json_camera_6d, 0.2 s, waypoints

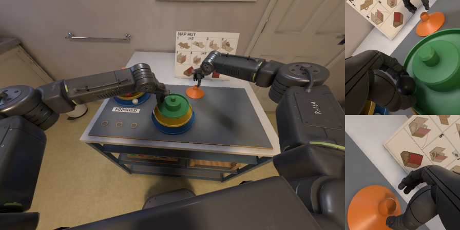R 150 -200 706, 0 62 78, -13 -78 62, 49, tips 12 8 104, 20 70 105, 5 70 105, -8 33 56, -18 33 50. L -56 -77 558, 0 62 78, -27 75 -60, 28, tips 12 -18 104, 20 -59 105, 5 -58 106, -8 -35 48, -18 -35 44. Base. Head -11 52. Camera 526, 0 -62 -79
{"right": {"position": [0.150, -0.200, 0.706], "rotation": [-0.992, 0.100, -0.079, -0.127, -0.777, 0.616], "gripper": 0.049, "thumb": [0.012, 0.008, 0.104], "index": [0.020, 0.070, 0.105], "middle": [0.005, 0.070, 0.105], "ring": [-0.008, 0.033, 0.056], "little": [-0.018, 0.033, 0.050]}, "left": {"position": [-0.056, -0.077, 0.558], "rotation": [0.964, 0.211, -0.163, -0.267, 0.755, -0.599], "gripper": 0.028, "thumb": [0.012, -0.018, 0.104], "index": [0.020, -0.059, 0.105], "middle": [0.005, -0.058, 0.106], "ring": [-0.008, -0.035, 0.048], "little": [-0.018, -0.035, 0.044]}, "base": [0.000, 0.000, 0.000], "head": [-0.200, 0.899]}

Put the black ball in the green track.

{"right": {"position": [0.149, -0.183, 0.728], "rotation": [-0.992, 0.099, -0.079, -0.127, -0.778, 0.616], "gripper": 0.049, "thumb": [0.012, 0.008, 0.104], "index": [0.020, 0.070, 0.105], "middle": [0.005, 0.070, 0.105], "ring": [-0.008, 0.033, 0.056], "little": [-0.018, 0.033, 0.049]}, "left": {"position": [-0.055, -0.067, 0.570], "rotation": [0.964, 0.212, -0.163, -0.267, 0.755, -0.598], "gripper": 0.013, "thumb": [0.013, -0.025, 0.103], "index": [0.020, -0.055, 0.104], "middle": [0.005, -0.055, 0.105], "ring": [-0.008, -0.035, 0.047], "little": [-0.018, -0.035, 0.044]}, "base": [0.000, 0.000, 0.000], "head": [-0.200, 0.899]}
